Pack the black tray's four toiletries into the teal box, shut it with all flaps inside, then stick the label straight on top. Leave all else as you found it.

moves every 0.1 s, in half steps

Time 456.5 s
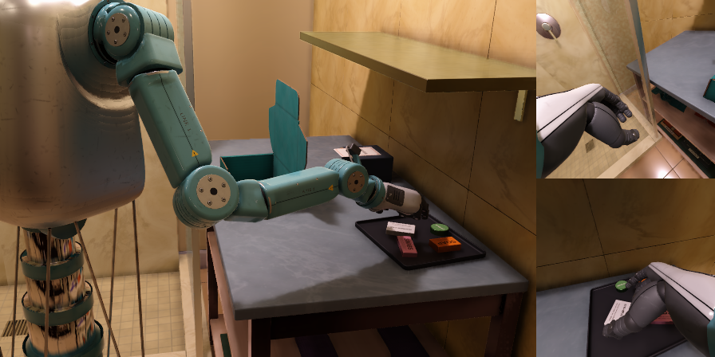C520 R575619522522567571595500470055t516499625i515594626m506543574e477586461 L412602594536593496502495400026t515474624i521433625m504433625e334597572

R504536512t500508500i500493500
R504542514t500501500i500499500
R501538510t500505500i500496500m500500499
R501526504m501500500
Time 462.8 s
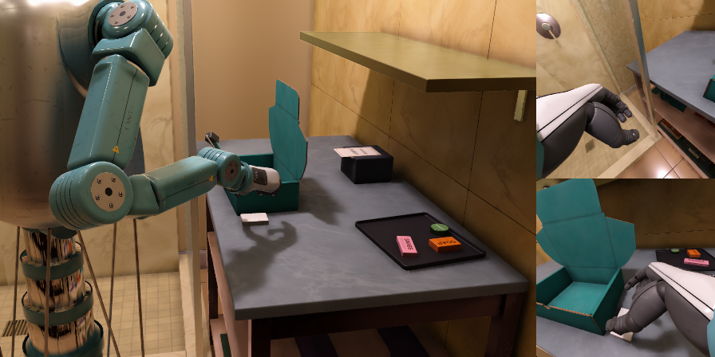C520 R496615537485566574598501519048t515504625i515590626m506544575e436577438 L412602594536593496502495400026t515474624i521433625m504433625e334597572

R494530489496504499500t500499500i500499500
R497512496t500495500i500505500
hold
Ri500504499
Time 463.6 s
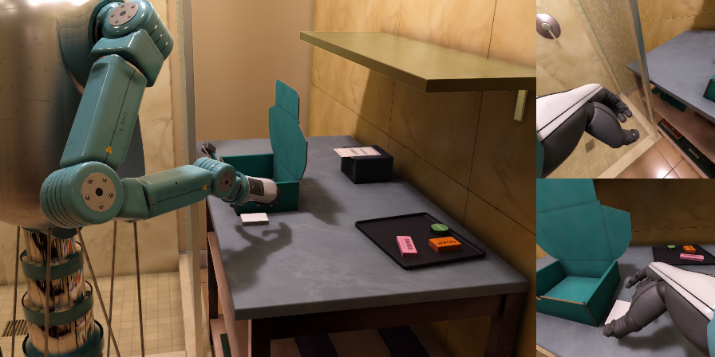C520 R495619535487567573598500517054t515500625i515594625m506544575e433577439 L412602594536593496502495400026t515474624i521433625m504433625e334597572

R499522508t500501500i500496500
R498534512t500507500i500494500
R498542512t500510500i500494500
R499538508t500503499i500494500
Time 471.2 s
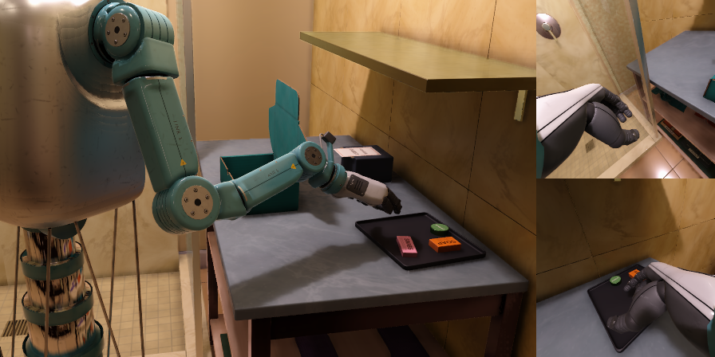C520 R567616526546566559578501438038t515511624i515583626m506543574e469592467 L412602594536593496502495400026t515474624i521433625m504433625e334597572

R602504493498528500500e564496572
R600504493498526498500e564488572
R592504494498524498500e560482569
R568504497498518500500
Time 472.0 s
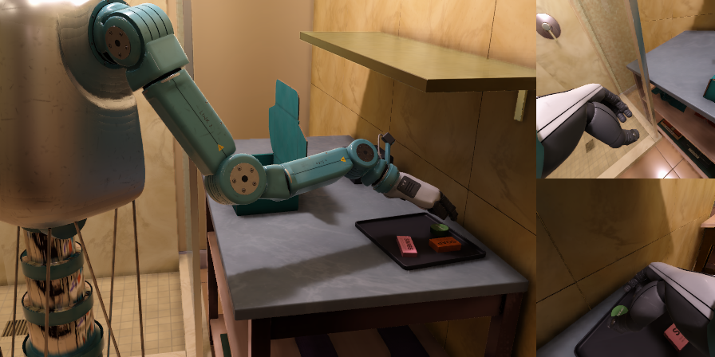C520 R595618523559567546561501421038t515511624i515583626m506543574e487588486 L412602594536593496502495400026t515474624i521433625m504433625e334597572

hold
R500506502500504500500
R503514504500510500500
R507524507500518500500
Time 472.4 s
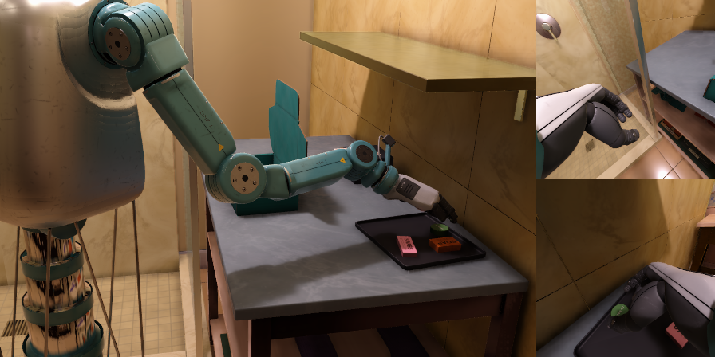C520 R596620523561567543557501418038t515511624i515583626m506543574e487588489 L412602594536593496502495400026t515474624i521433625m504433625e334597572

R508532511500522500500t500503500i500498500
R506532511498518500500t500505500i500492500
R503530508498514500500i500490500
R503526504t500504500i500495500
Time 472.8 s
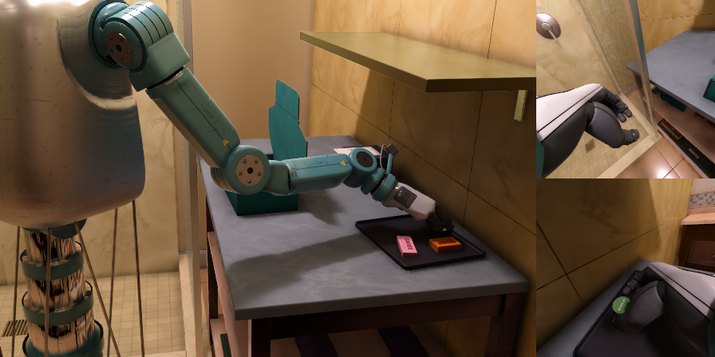C520 R597626525566567534546500411029t515515624i515575626m506543574e489586498 L412602594536593496502495400026t515474624i521433625m504433625e334597572

R502520502t500504500i500497500
hold
R500502498t500504500
Ri500495499
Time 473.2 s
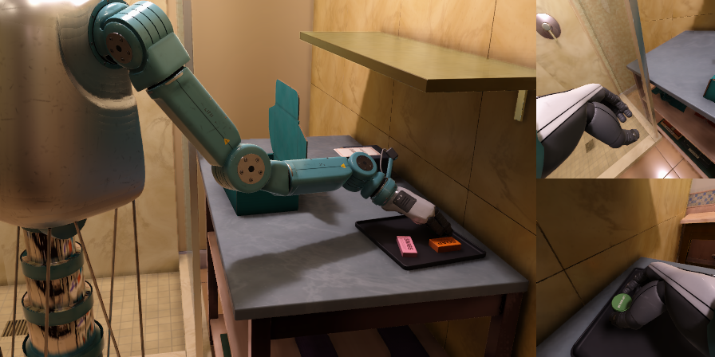C520 R597628525566567534546500411025t516519625i515573626m506543574e490586499 L412602594536593496502495400026t515474624i521433625m504433625e334597572

Rt500507499i501491498m500500498
R500500500t500510498i501488498m500500497
R500494500t500508499i501492499m500500497
R500484500t499504499i500496499m500500497
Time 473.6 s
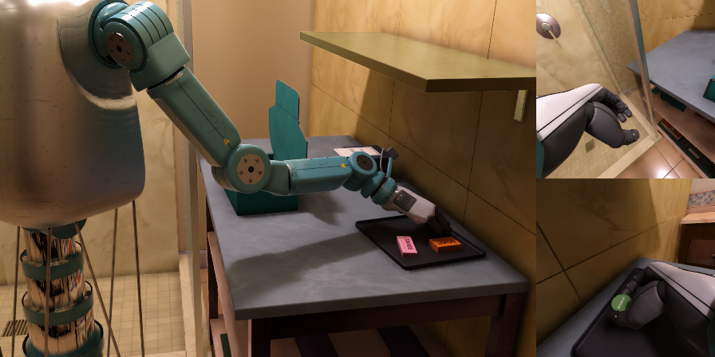C520 R597627525566567534546500411021t516521624i516570625m506543571e489586499 L412602594536593496502495400026t515474624i521433625m504433625e334597572

R500470500t500503500i500497500m500500497
R500462500m500500497
R500466500m500500497
R500476500t500505499i500494499
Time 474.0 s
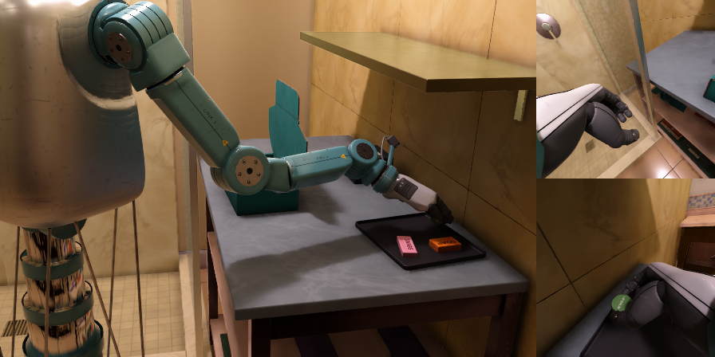C520 R597620525566567534546500411022t515520625i515570626m506544567e489586498 L412602594536593496502495400026t515474624i521433625m504433625e334597572

hold
hold
R500500500
hold
R498498500
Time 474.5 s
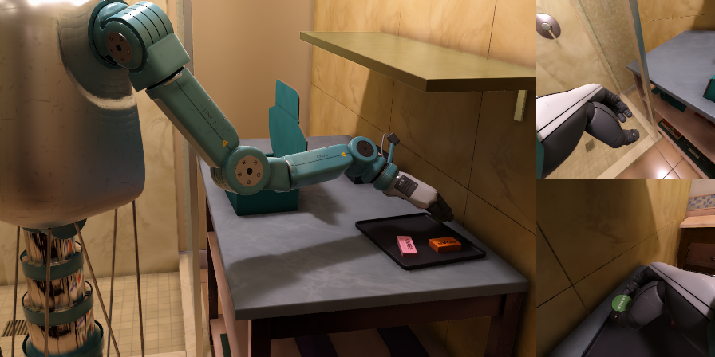C520 R597619525566567534546500411021t515520624i515570626m506544567e489586498 L412602594536593496502495400026t515474624i521433625m504433625e334597572

R488496500500496500500
R469494498498492502500e480516470
R441490498497486504500e461526451
R419484497495480505500
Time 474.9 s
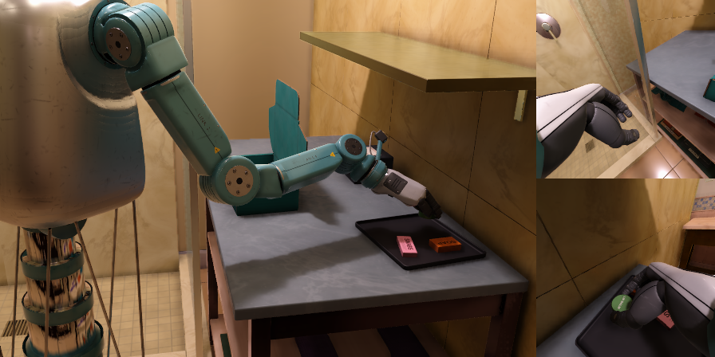C520 R588618525561569538553499415021t515520624i515570626m506544567e484590492 L412602594536593496502495400026t515474624i521433625m504433625e334597572

R404482495493474507500t501507499i501493498
R399480495493474507500t501508499i501492498m500501499
R397482500495474507500t501509499i501491498m500501498e439514433
R397480502497476504500t501510498i501491498m500501498e441506437
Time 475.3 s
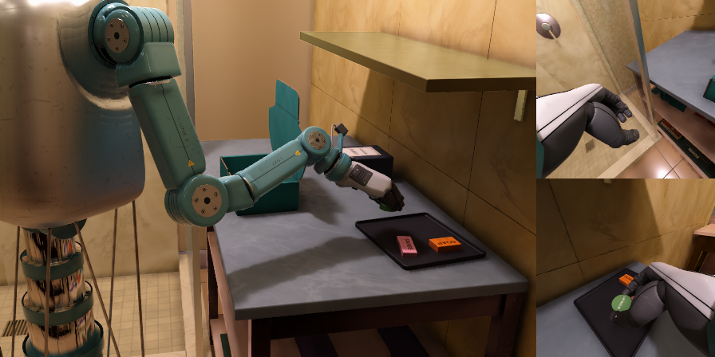C520 R566614525550574545568499427021t515520624i515569625m506544565e470595478 L412602594536593496502495400026t515474624i521433625m504433625e334597572

R396480506498480502500t501511498i501490498m500501498e438504446
R396482510500482502500t501512498i501489498e436504456
R397482516504486499500t501511498m500500499e433504467
R398482520506488497500m500500499e442496461
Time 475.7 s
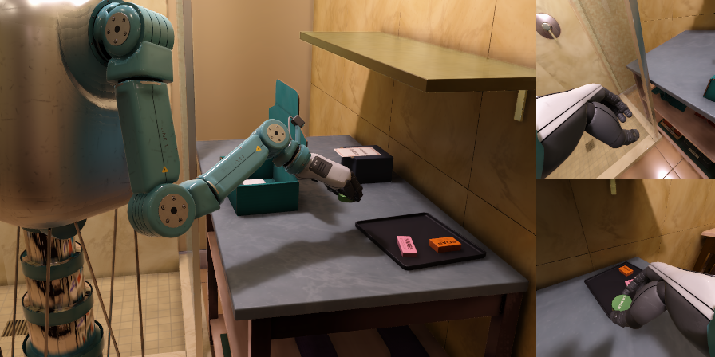C520 R543609527545573552576499435021t516521624i514569625m506545563e456596468 L412602594536593496502495400026t515474624i521433625m504433625e334597572

R398482522505488495500e455486453
R398482526506488497500e469480450
R404486533506488497500e469486468
R411488542506488497500e476494485
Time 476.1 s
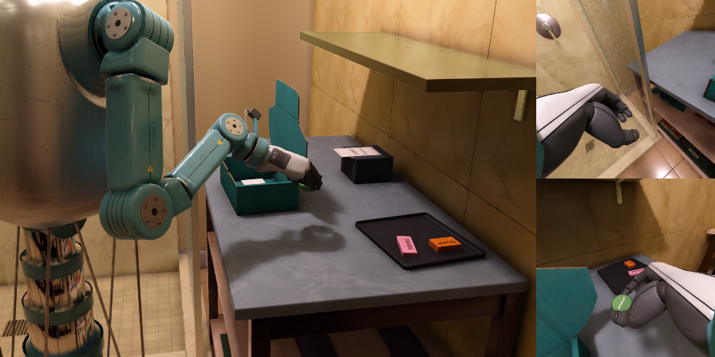C520 R522606534542570558581499442021t516521624i514569625m506545563e448593459 L412602594536593496502495400026t515474624i521433625m504433625e334597572

R419492555502486500500e496502501
R428494566500484500500e505510520
R438496577498482502500e508518541
R441498587496480503500t500508499i501492498e527520551
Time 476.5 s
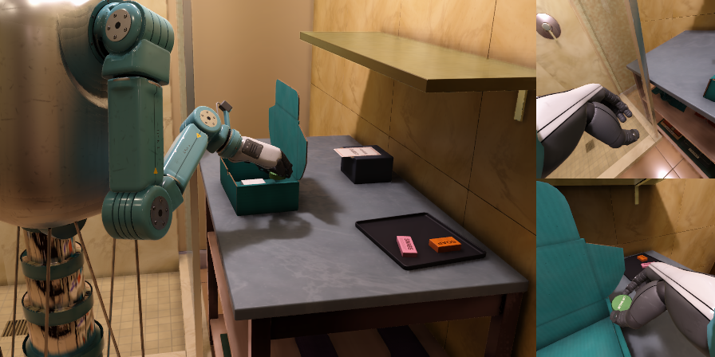C520 R507605549535570562588500452021t516521624i514569625m506545563e447595464 L412602594536593496502495400026t515474624i521433625m504433625e334597572

R443500590496480503500t500505500i501494499m500500501e530518559
R447502590496480503500m500499502e533516564
R451506587495480505500t500506499i501495499e531512566
R458512580493482505500t500507499i501494499m500499502e523510566
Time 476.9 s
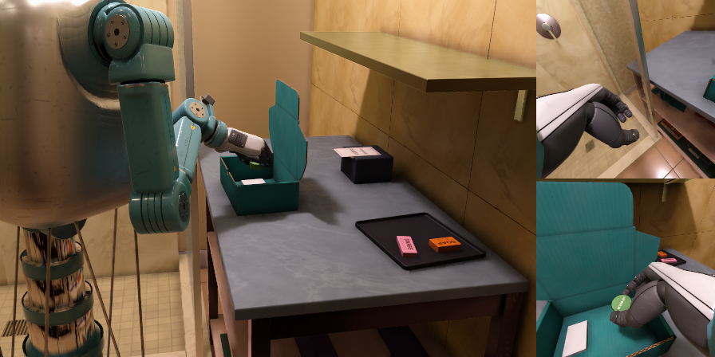C520 R496606568524573564593500465022t515520625i515569625m506544565e454598477 L412602594536593496502495400026t515474624i521433625m504433625e334597572

R470528566489486506500t500508498i501492498m500500501e530504559
R485544552483492506500t501509498i502491498m500501499e531502552
R501558538479496507500t501510498i502490498e520500546
R510566529477498509500t501508499i501492499m500500499e519498540
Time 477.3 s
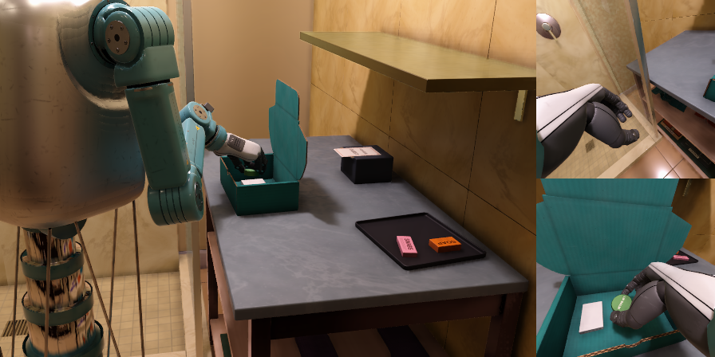C520 R493616579518582554595500470022t515521624i516569625m506545564e459599489 L412602594536593496502495400026t515474624i521433625m504433625e334597572

R511562519481498507500t500502500i500497500m500499500e518496528
R510550511486500504500t500499500i499500500m500499501e510498517
R505536505494500503500t500499500i500501500
R500524502t500498500i500502500
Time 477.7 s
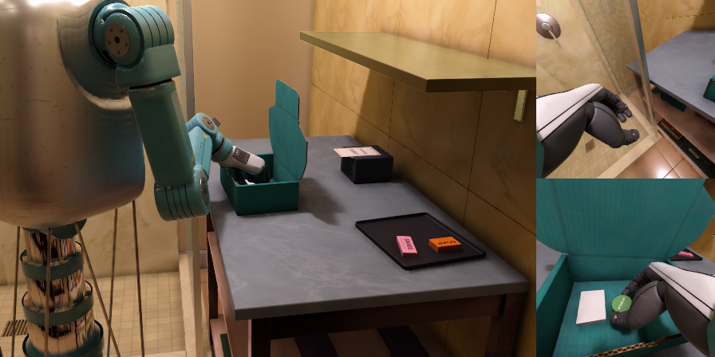C520 R495626581515587547595500470024t515519624i515571626m506544565e462598494 L412602594536593496502495400026t515474624i521433625m504433625e334597572

R500512498t500498500i500503500
Rt500495500i500507500m500500502
R500500500t500497500m500500505
Rt500499500m500500506
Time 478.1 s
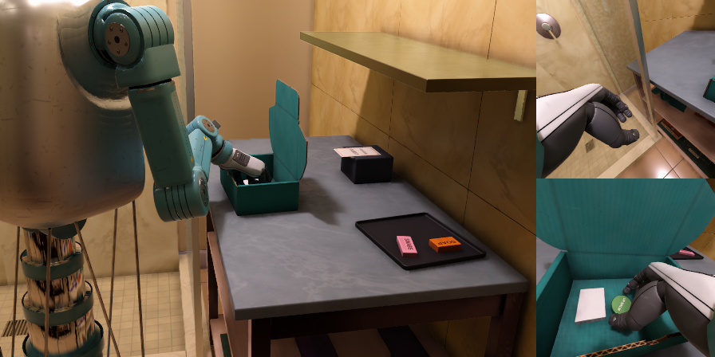C520 R495627581515587548595500470031t515515624i515577626m506544568e462598493 L412602594536593496502495400026t515474624i521433625m504433625e334597572

Rm500500506
R500498500m500500504
R500488500
R500472498502500500500m500500501
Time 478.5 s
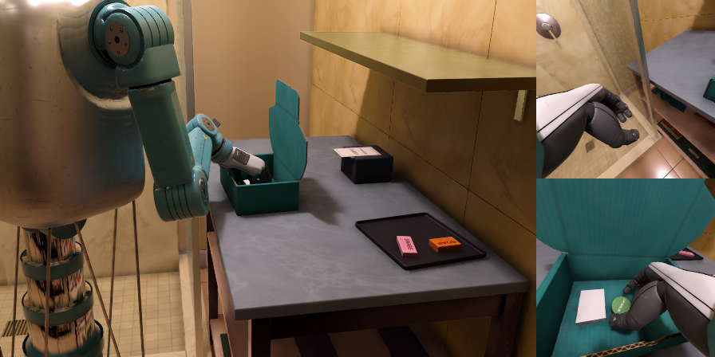C520 R495625581515587548595500470030t515515624i515578626m506544573e462598493 L412602594536593496502495400026t515474624i521433625m504433625e334597572

R492448489512500496500m500500501
R489428479519500493500
R490420467525502493500e500498458
R498428454525506493500t500498500i500502500e503496447
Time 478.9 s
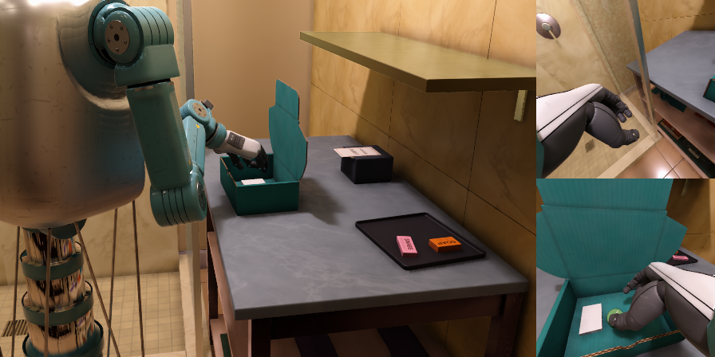C520 R493610576519578560595500469031t515515624i515578626m506544574e461598488 L412602594536593496502495400026t515474624i521433625m504433625e334597572

R518452437519514493500t500496500i500504500e504492439
R536476425514520496500e503490433
R547492417508522497500e503486429
R553500412506524499500e503482429
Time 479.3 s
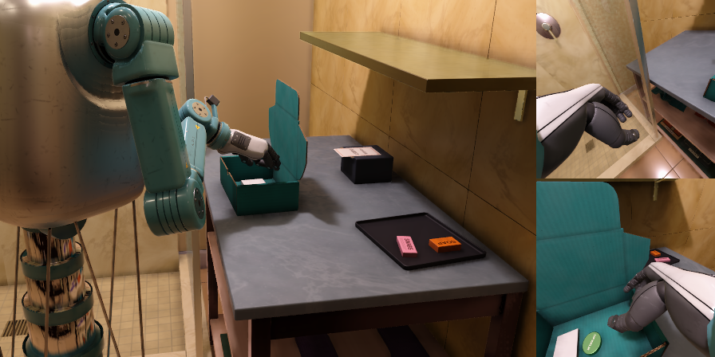C520 R501605559530572563590501456036t515512624i515582626m506544574e462596473 L412602594536593496502495400026t515474624i521433625m504433625e334597572

R557502410504526499500e501478431
R557502410504526499500e499474434
R557502412504524499500e498472438
R559502413504524499500e499472444
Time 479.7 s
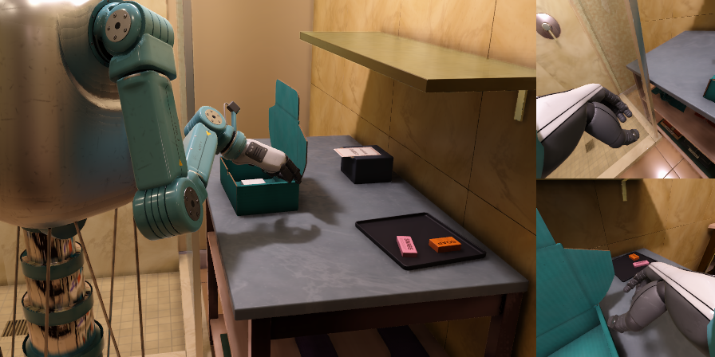C520 R513605539541569559580503441036t515512624i515582626m506544574e462590458 L412602594536593496502495400026t515474624i521433625m504433625e334597572

R566504423502524500500e502476457
R574508434502524502500e508480473
R584512449503522504500e519488489
R591516460501520504500e529494504
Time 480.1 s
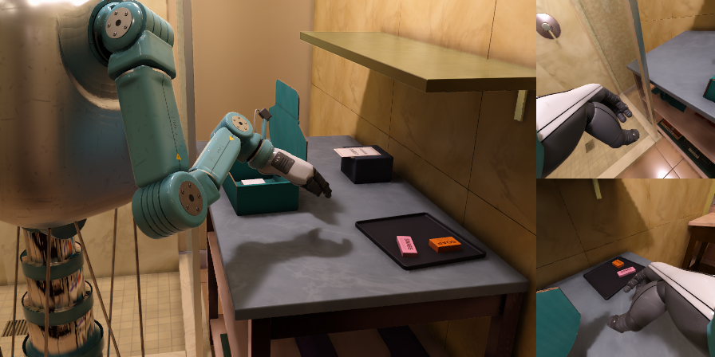C520 R530607526549569553569506428036t515512624i515582626m506544574e464586451 L412602594536593496502495400026t515474624i521433625m504433625e334597572

R598518465498520502500e534498516
R601518468498522500500e537500523
R599518469500522498500e538502529
R599516471498522498500e539504533
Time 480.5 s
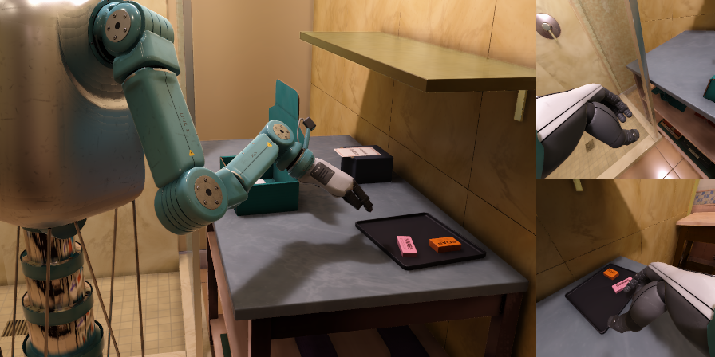C520 R552611518556569545557506418036t515512624i515582626m506544574e471586456 L412602594536593496502495400026t515474624i521433625m504433625e334597572

R599516471497524496500e541504539
R599516471497524494500e544500545
R599516471497524494500e547496548
R599516471497524496500e549494552
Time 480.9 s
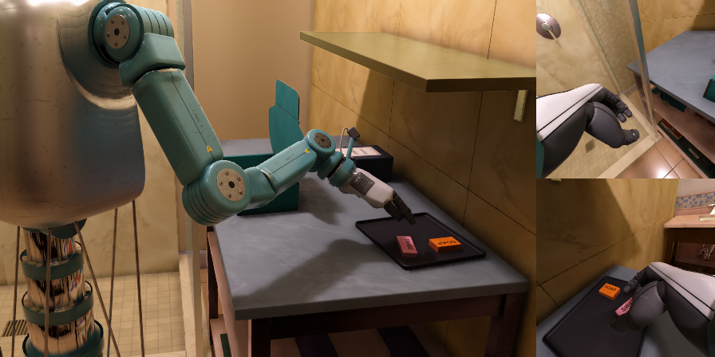C520 R574615511565568533542503409036t515512624i515582626m506544574e481586465 L412602594536593496502495400026t515474624i521433625m504433625e334597572

R595516473497524496500e550490556
R588516476497522494500e548486556
R566510481497516496500
R541506489498510498500
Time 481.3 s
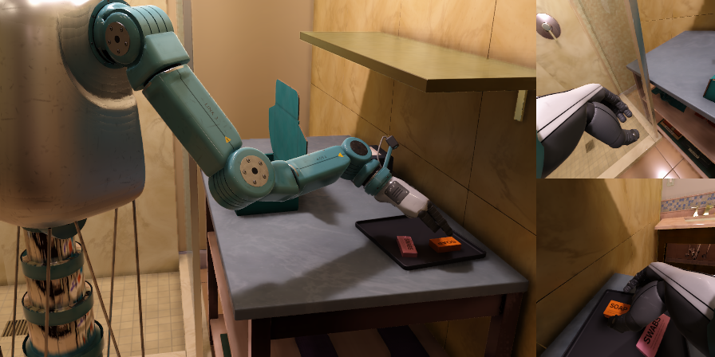C520 R591618506571567522529501404036t515512624i515582626m506544574e491583475 L412602594536593496502495400026t515474624i521433625m504433625e334597572

R520502495
hold
hold
hold
R502512502
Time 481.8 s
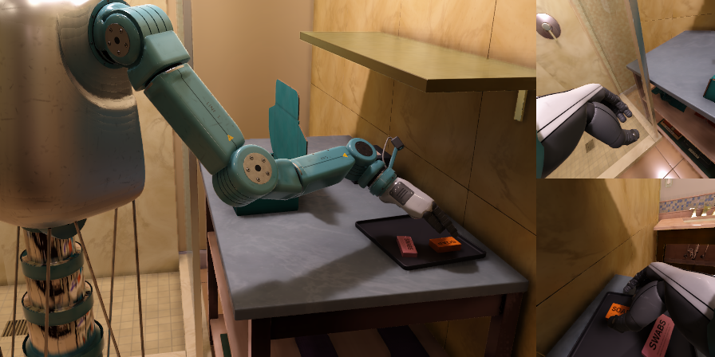C520 R592618505571567521528501404036t515512624i515582626m506544574e492582477 L412602594536593496502495400026t515474624i521433625m504433625e334597572

R506524503t500504500i500498500
R511534505t500506500i500493500
R510540503i500495500
R506538501t500504500i500494500
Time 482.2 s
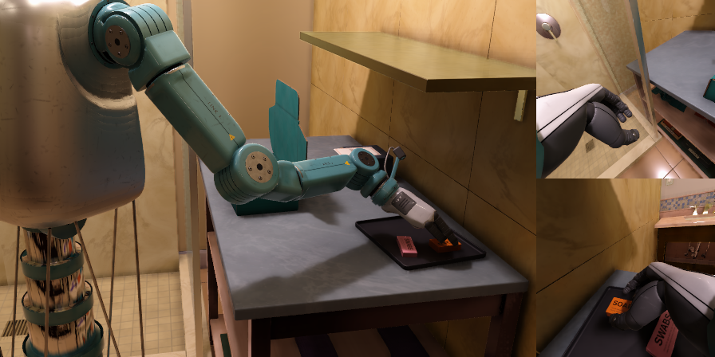C520 R594624506571567521528500404029t515517624i515577626m506544574e493583481 L412602594536593496502495400026t515474624i521433625m504433625e334597572

R502528502t500504500i500495500
R500514500t500504500
Ri500495499
R498502500i500499499
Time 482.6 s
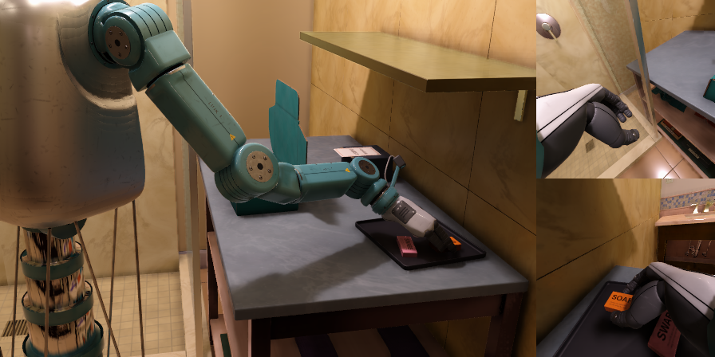C520 R594628506571567521528500404022t515521624i515572626m506544574e493583483 L412602594536593496502495400026t515474624i521433625m504433625e334597572

Rt500502500i500496500
Rt500501500i500498500
Rt500505499i501494499m500500499
Rt500509498i501491498m500500497
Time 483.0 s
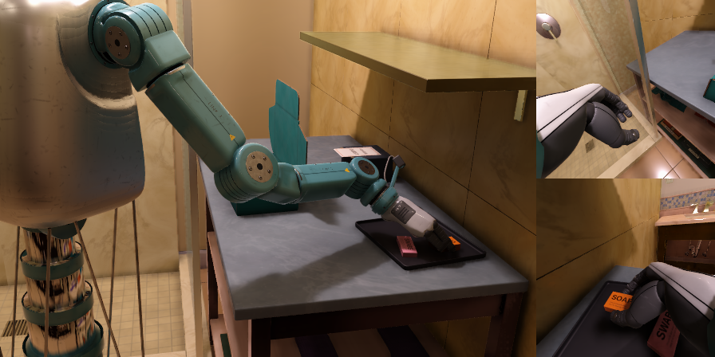C520 R594628506571567521528500404021t516521624i515570625m506544574e493583483 L412602594536593496502495400026t515474624i521433625m504433625e334597572

R502500500
R502492500t499504499i500495499m500500497
R502484500t499503499i500496499m500500497
R500470498m500500497
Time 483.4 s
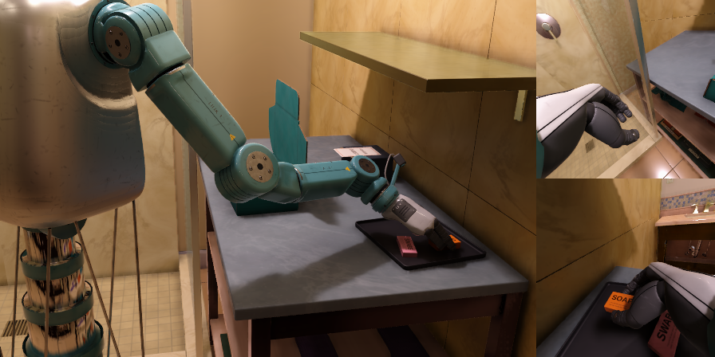C520 R594627506571567521528501404020t515522624i515570625m506544570e493583482 L412602594536593496502495400026t515474624i521433625m504433625e334597572

R500460500t501504500m500500497
R500466500i500497500
R500478500
R500490500t501505499i501495499
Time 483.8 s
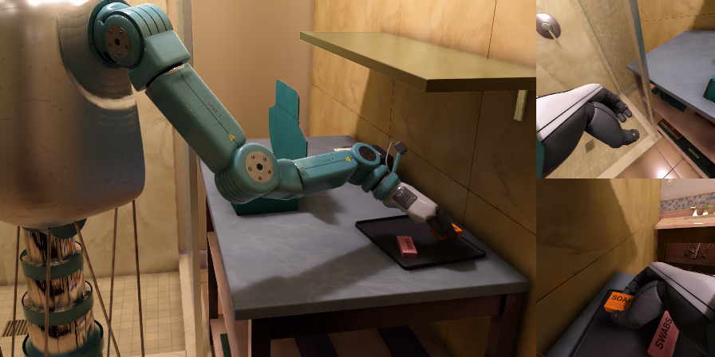C520 R594620506571567521528501404020t515522624i515570626m506544567e493583480 L412602594536593496502495400026t515474624i521433625m504433625e334597572

hold
hold
hold
R486498502500498500500e496502484
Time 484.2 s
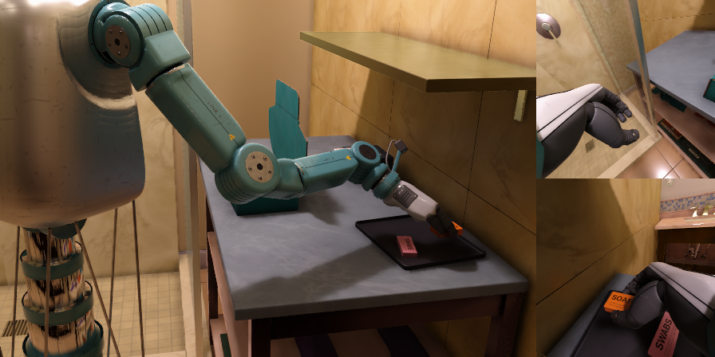C520 R594620506571567521528500404020t515522624i515569625m506544567e493582480 L412602594536593496502495400026t515474624i521433625m504433625e334597572

R467494506498492500500
R439492514498484500500
R418490519498478500500
R404488521498476500500t500506499i500494499e447510432
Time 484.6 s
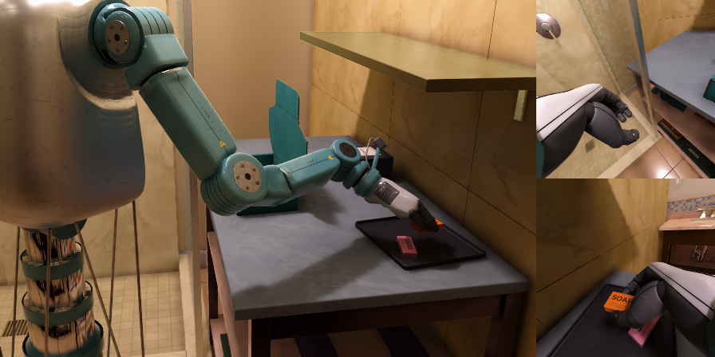C520 R582618509568568527538499407020t515522624i515569625m506544567e486585471 L412602594536593496502495400026t515474624i521433625m504433625e334597572

R398486522498474500500t500507499i500493499m500500499e447504432
R396486524498474502500t501509499i501492499m500501498e447500438
R396486524498474502500t501510499m500501498e450498446
R397486528498474500500t501510498i502490498m500501498e453496452
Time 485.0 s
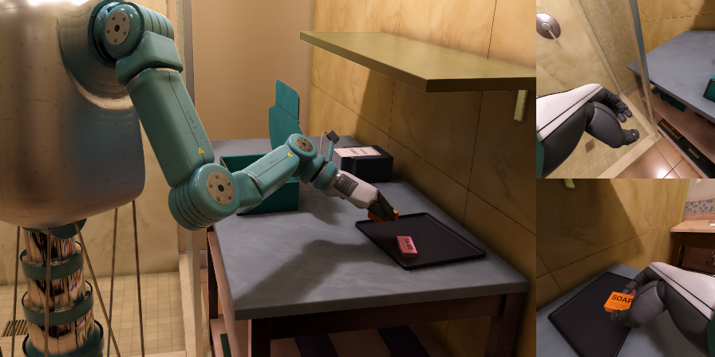C520 R560615515562568539555498416020t515522624i515570626m506545565e475585458 L412602594536593496502495400026t515474624i521433625m504433625e334597572

R397484532498474500500t501511498i501488497m500500498e458496459
R400482535500476500500m500500498e464496469
R402480539500478498500e467498478
R403478541498478498500e470500488
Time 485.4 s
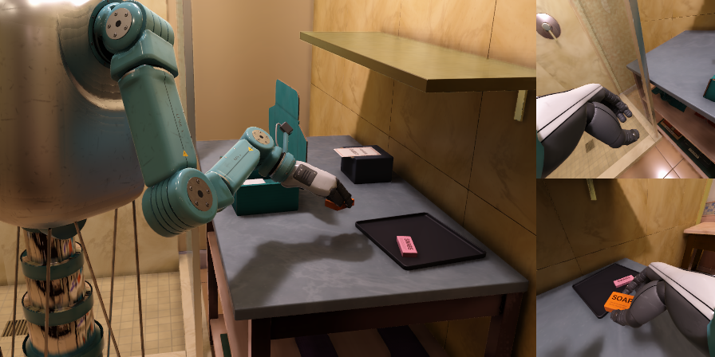C520 R538611522554568548568497427019t515523624i515569625m506545563e467585451 L412602594536593496502495400026t515474624i521433625m504433625e334597572

R405476543498478498500e475504495
R410478548498478500500e480510505
R416480553498480500500e484516516
R426484564498482500500e490522534
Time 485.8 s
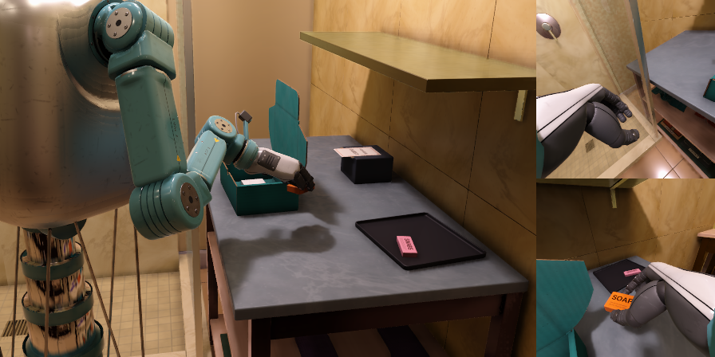C520 R519606533547569555579495439019t515523624i515569625m506545563e462587452 L412602594536593496502495400026t515474624i521433625m504433625e334597572

R437490573498482502500e495528551
R449494585499482506500t500509498i502491498e499534569
R460500594499482508500t500508498e503536580
R468504595497484506500t500505499i501495499m500500501e505530586
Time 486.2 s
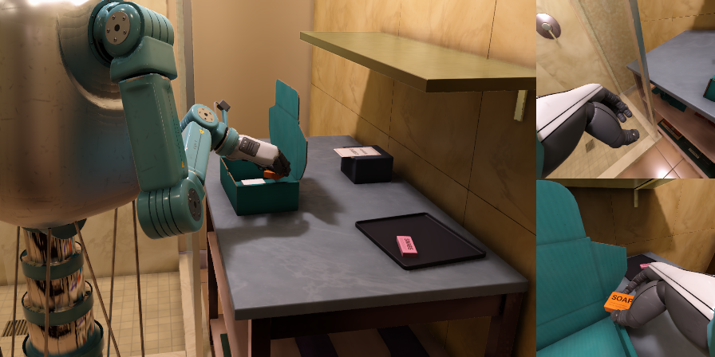C520 R507605551537571559586497449020t515522624i515569625m506545563e462594466 L412602594536593496502495400026t515474624i521433625m504433625e334597572

R476512592495486507500m500500502
R486526577491488509500m500499503
R496542561485492512500t500506499i500494499
R506558544481496513500t501508499i501492499
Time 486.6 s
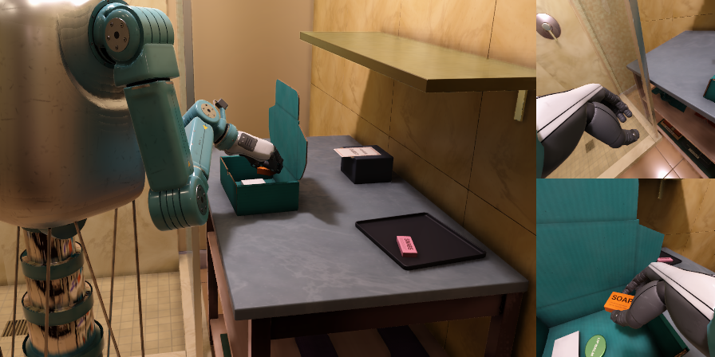C520 R503610568528578557590500456020t515522624i515569625m506544566e462598483 L412602594536593496502495400026t515474624i521433625m504433625e334597572

R514568530477498511500t501506499i501494499m500500499e511500541
R515564518481498509500t500502500i500498500m500500499e512498529
R511552511487498506500t500499500i500501500e506500517
R504536503495500505500t500498500i500501500e501500506
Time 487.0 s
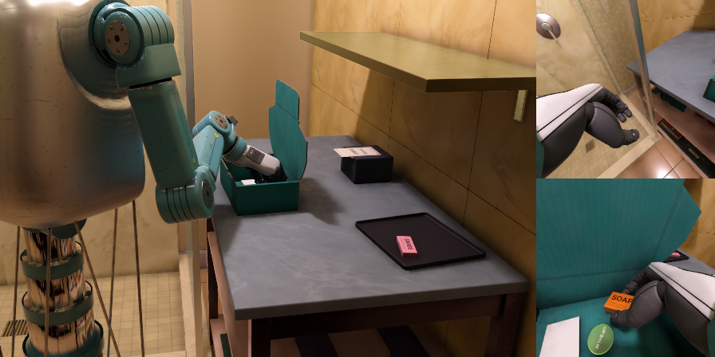C520 R506624572522586546591500458021t515521624i515570626m506544565e464598490 L412602594536593496502495400026t515474624i521433625m504433625e334597572

R500524500t500498500i500502500
R500512500500500500500t500497500i500502500
Rt500495500i500506500m500500502
Rt500497500m500500505
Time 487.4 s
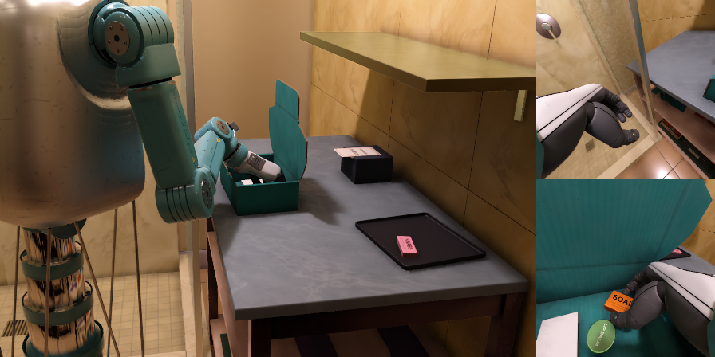C520 R506627573521587545591500458026t515518624i515574626m506544565e464598490 L412602594536593496502495400026t515474624i521433625m504433625e334597572

Rm500500506
Rm500500506
R500498500m500500504
R500488500m500500503
